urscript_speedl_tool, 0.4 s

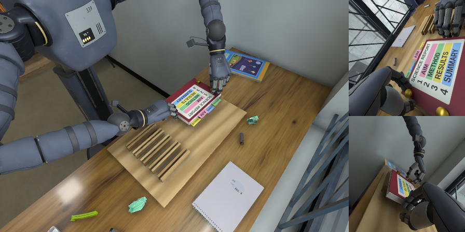R -41 584 469, 40 87 30, 69 -50 52, 9, tips 15 35 124, 21 58 125, 4 59 125, -12 59 122, -28 61 109. L 151 559 594, 0 100 1, -18 -1 98, 25, tips 15 -27 124, 23 -66 125, 6 -67 125, -10 -41 65, -22 -40 58. Camera 630, -2 78 62, 100 3 0

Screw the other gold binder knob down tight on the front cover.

speedl(in_tool([0.000, 0.000, 0.000, 0.00, 0.00, 0.00]), a=5) # right
rq_move(233) # right
set_thumb([0.000, 0.000, 0.000]) # right
set_index([0.000, 0.000, 0.000]) # right
set_middle([0.000, 0.000, 0.000]) # right
set_ring([0.000, 0.000, 0.000]) # right
set_little([0.000, 0.000, 0.000]) # right
speedl(in_tool([0.001, 0.000, 0.001, 0.00, 0.01, -1.01]), a=5) # left
rq_move(189) # left
set_thumb([0.000, 0.000, 0.000]) # left
set_index([0.000, 0.000, 0.000]) # left
set_middle([0.000, 0.000, 0.000]) # left
set_ring([0.001, 0.003, 0.000]) # left
set_little([0.003, 0.001, 0.003]) # left
